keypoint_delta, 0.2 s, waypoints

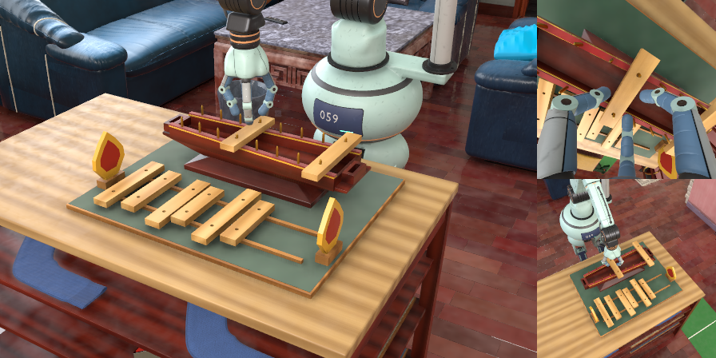R -37 556 1276, 4 100 3, 86 -2 -51, 46, tips 0 -34 147, 24 16 145, -25 16 145. Base. Camera 711, 0 49 87, 100 -1 0

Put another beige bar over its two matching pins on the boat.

R458499475489499502502500494t500499500i505502501m495502501
